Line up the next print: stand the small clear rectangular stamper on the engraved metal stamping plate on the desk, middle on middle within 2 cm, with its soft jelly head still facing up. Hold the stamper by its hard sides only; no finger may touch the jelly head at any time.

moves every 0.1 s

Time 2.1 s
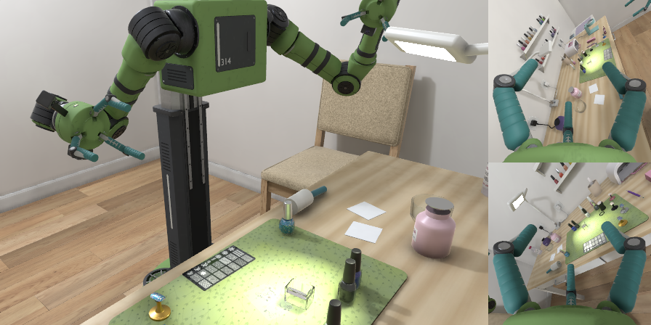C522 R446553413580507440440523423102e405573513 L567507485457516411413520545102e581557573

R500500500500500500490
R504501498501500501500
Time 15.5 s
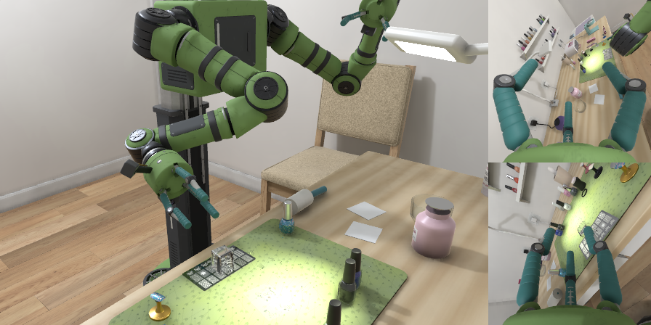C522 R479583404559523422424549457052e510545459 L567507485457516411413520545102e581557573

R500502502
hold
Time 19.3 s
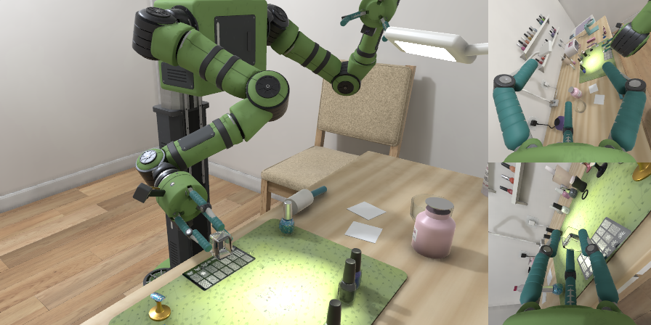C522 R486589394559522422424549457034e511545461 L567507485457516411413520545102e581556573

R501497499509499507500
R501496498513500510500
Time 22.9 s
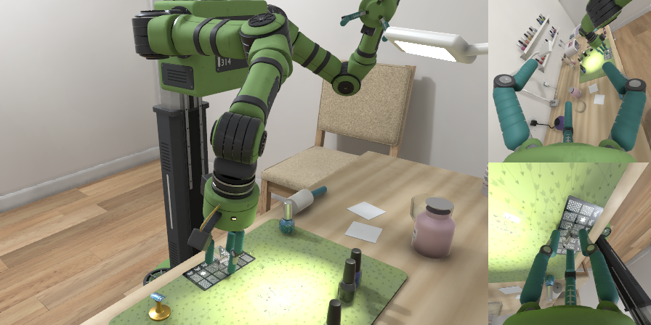C522 R489598391488598516401490486034e509516445 L567507485457516411413520545102e581557573

hold
R500500500
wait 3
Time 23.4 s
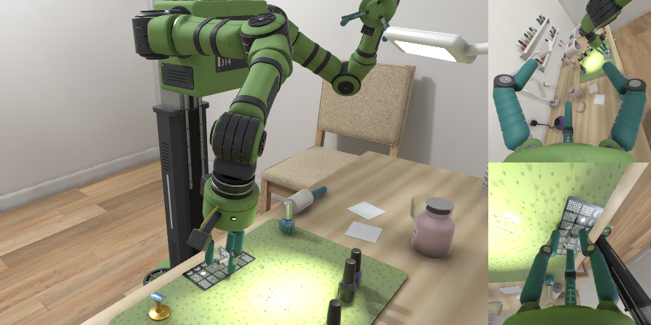C522 R489598391488598516401490486034e509516445 L567507485457516411413520545102e581557573

R500500500500500500518
hold
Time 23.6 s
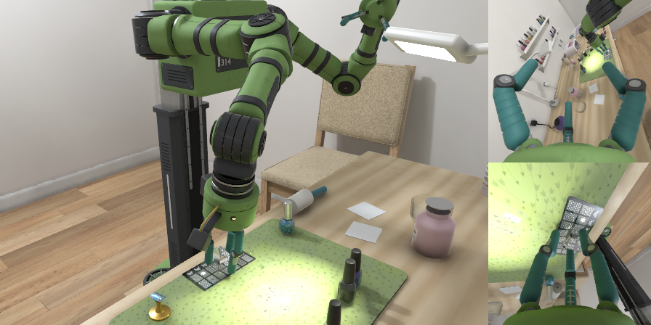C522 R489598391488598516401490486042e509516445 L567507485457516411413520545102e581557573

hold
hold
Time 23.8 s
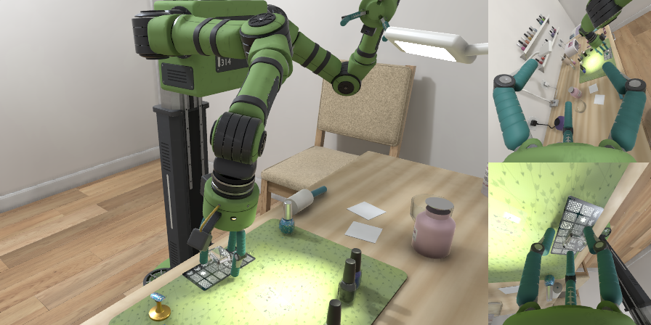C522 R489598391488598516401490486052e509516445 L567507485457516411413520545102e581557573

hold
R500497500
R500493500
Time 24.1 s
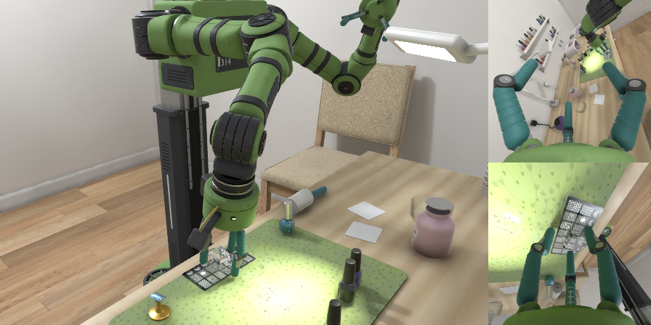C522 R489597391488598516401490486052e509516445 L567507485457516411413520545102e581557573

R500481500
R500468501
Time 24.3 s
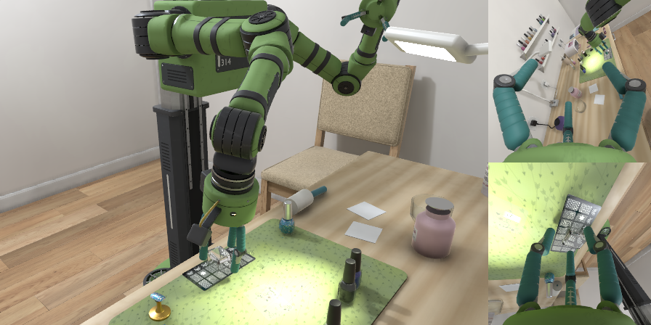C522 R489595391488598516401490486052e509515446 L567507485457516411413520545102e581557573

R500455500
R500447500e502470508
